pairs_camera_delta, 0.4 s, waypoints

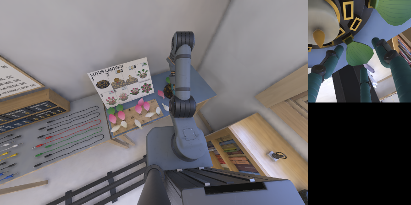R 212 -42 843, 28 84 47, 84 -45 31, 66. Base. Head -4 61. Camera 759, 0 -48 -88

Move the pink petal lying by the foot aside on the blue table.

position x=-40 y=-46 z=-20 rotation rx=+3.9 ry=-11.3 rz=-5.3 grip=+4 | base forward=+0 left=+1 turn_left=+0.0 | head pan=-0.1 tilt=-0.1
